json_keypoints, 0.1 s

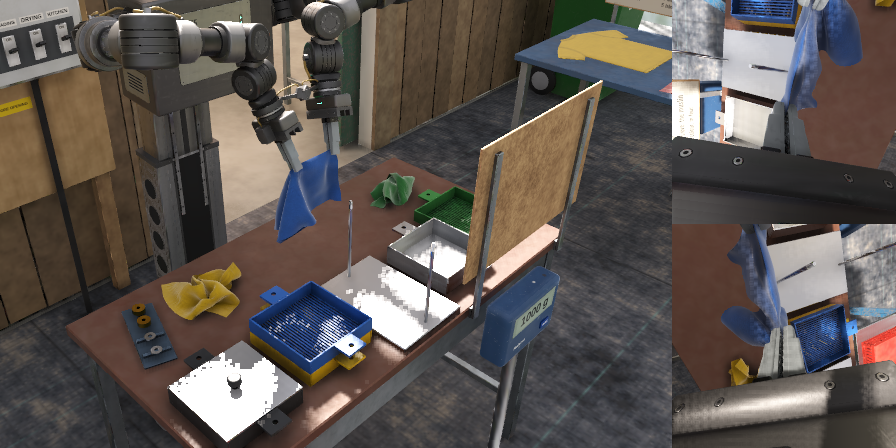R 484 -49 302, 37 20 -91, 93 0 38, 2. L 484 64 302, 37 -19 -91, -93 -1 -38, 2. Base. Camera 1547 -906 1049, -61 57 -55, 67 74 1
{"right": {"points": [440.2, -72.5, 411.0, 474.1, -49.0, 297.7, 494.6, -48.9, 306.0]}, "left": {"points": [439.0, 87.2, 411.2, 473.6, 64.3, 298.1, 494.1, 64.5, 306.5]}, "base": [0.0, 0.0, 0.000]}

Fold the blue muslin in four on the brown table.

{"right": {"points": [442.1, -73.6, 410.2, 476.8, -49.9, 297.3, 495.3, -49.8, 304.8]}, "left": {"points": [440.9, 86.1, 410.8, 476.3, 63.4, 298.0, 494.9, 63.6, 305.5]}, "base": [-20.1, -0.5, 0.054]}
